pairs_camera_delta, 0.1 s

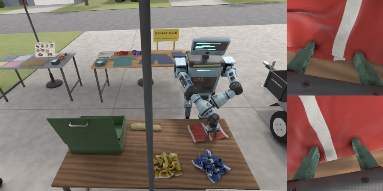R 628 385 1614, 6 90 44, 100 -8 3, 60. L 606 283 1767, 5 84 53, -100 8 -3, 72. Base. Camera 1265, -5 -83 -56

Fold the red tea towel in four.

R: position x=+0 y=+3 z=+2 rotation rx=-0.1 ry=-0.1 rz=-0.1 | L: position x=+0 y=+3 z=+2
